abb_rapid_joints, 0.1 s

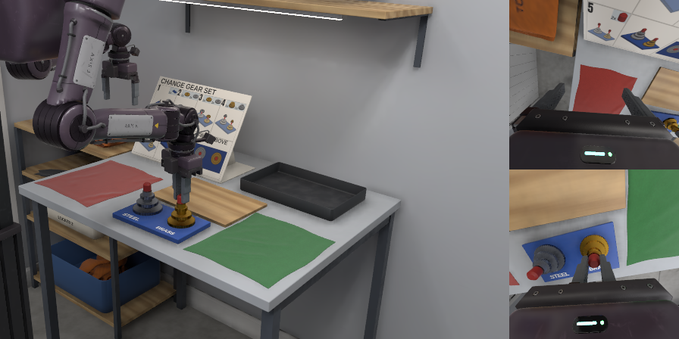R joints -26 -1 4 109 -7 -82 17, 313 -236 92, 0 0 -100, -25 -97 0, 21. L joints 30 -3 8 70 -34 -102 28, 591 212 230, 0 0 -100, 0 -100 0, 110. Torso joints 945. Base. Camera -752 -1012 674, 83 44 -36, 48 -87 5
T_ROB_R: MoveAbsJ [-26.4,-1.1,3.8,109.1,-6.7,-82.3,17.2], vmax, fine, tool0;
T_ROB_R: g_MoveTo 20.8;
T_ROB_L: MoveAbsJ [30.4,-2.7,8.5,70.0,-34.3,-101.8,27.8], vmax, fine, tool0;
T_ROB_L: g_MoveTo 110.0;
Set_torso [945.0];
Set_base [0.0,0.0,0.0];

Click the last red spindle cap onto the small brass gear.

T_ROB_R: MoveAbsJ [-26.4,-1.2,3.9,109.7,-6.7,-83.1,17.1], vmax, fine, tool0;
T_ROB_R: g_MoveTo 41.0;
T_ROB_L: MoveAbsJ [30.5,-2.7,8.4,69.8,-34.3,-101.6,27.9], vmax, fine, tool0;
